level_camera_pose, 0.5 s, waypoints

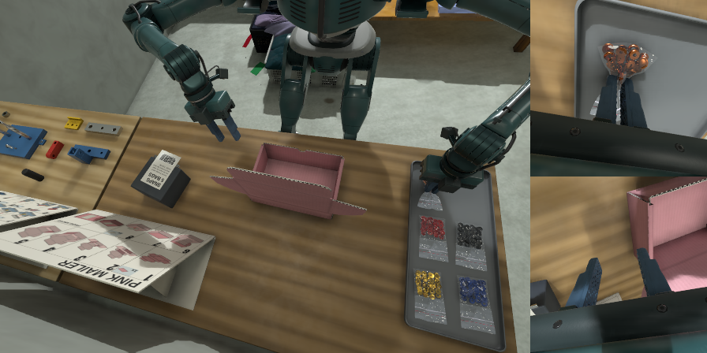R -188 556 388, 23 93 -29, 93 -30 -22, 44. L 337 684 255, 0 100 -2, 96 0 -30, 7. Base. Camera 702, -14 90 42, 99 16 0
R453639347523593471593470478044 L584671314500600498596500470007 B500500500

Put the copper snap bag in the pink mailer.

L585672314501600499596499471002
